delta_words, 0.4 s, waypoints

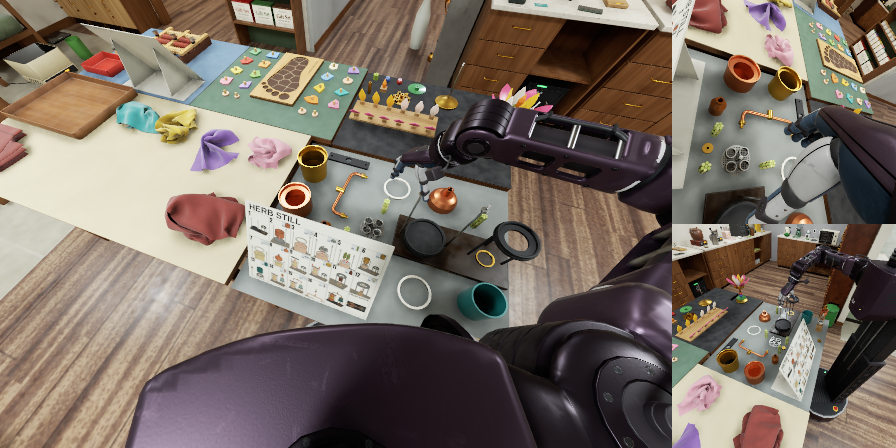R 169 415 324, 9 98 -15, -55 17 82, 81, tips 13 -10 103, 18 89 104, 3 90 105, -11 90 102, -24 88 86. Base. Camera 776, 0 88 47, 100 0 0

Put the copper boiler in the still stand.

R left 1 tipaway 0 B549541625
